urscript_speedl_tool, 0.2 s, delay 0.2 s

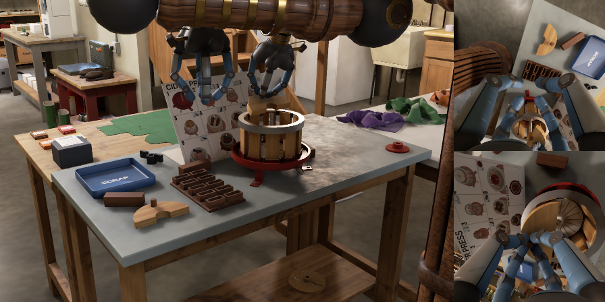R 112 345 1458, -22 92 32, -22 27 -94, 11, tips 0 -15 179, 16 0 179, 0 16 179, -14 0 179. L -62 275 1141, 0 100 0, -99 0 -16, 41, tips 0 30 179, 30 0 179, 0 -30 179, -30 0 178. Camera 605, 0 35 94, 100 1 0

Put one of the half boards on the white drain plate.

speedl(in_tool([0.048, 0.050, 0.160, 0.01, -0.02, 0.05]), a=5) # right
rq_move(255) # right
set_thumb([0.000, 0.000, 0.000]) # right
set_index([0.000, 0.000, 0.000]) # right
set_middle([0.000, 0.000, 0.000]) # right
set_ring([0.000, 0.000, 0.000]) # right
speedl(in_tool([0.001, 0.001, 0.000, 0.00, 0.00, 0.00]), a=5) # left
rq_move(203) # left
set_thumb([0.000, 0.000, 0.000]) # left
set_index([0.000, 0.000, 0.000]) # left
set_middle([0.000, 0.000, 0.000]) # left
set_ring([0.000, 0.000, 0.000]) # left
